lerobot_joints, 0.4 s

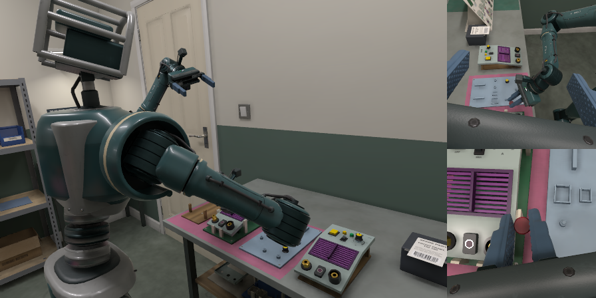R joints 48 40 -80 125 12 -78 -112, 446 -88 108, 69 14 -71, 26 -96 7, 18. L joints 80 32 -30 94 -62 87 -35, 423 65 541, -7 -90 -43, -97 17 -19, 110. Torso joints 448. Base. Camera -222 -724 547, 67 71 -22, 71 -70 -7
{"right_j1.pos": 48.5, "right_j2.pos": 39.6, "right_j3.pos": -80.0, "right_j4.pos": 124.6, "right_j5.pos": 11.9, "right_j6.pos": -78.2, "right_j7.pos": -112.3, "right_grip.pos": 16, "left_j1.pos": 80.4, "left_j2.pos": 31.6, "left_j3.pos": -30.4, "left_j4.pos": 94.1, "left_j5.pos": -61.8, "left_j6.pos": 87.3, "left_j7.pos": -34.7, "left_grip.pos": 100, "t1.pos": 448.3, "forward.pos": 0.0, "left.pos": 0.0, "turn_left.pos": 0.0}

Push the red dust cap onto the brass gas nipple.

{"right_j1.pos": 47.6, "right_j2.pos": 24.9, "right_j3.pos": -85.6, "right_j4.pos": 121.3, "right_j5.pos": 3.3, "right_j6.pos": -84.5, "right_j7.pos": -111.7, "right_grip.pos": 0, "left_j1.pos": 80.4, "left_j2.pos": 31.7, "left_j3.pos": -30.4, "left_j4.pos": 94.1, "left_j5.pos": -61.8, "left_j6.pos": 87.3, "left_j7.pos": -34.7, "left_grip.pos": 100, "t1.pos": 448.3, "forward.pos": -0.1, "left.pos": 0.0, "turn_left.pos": 0.0}
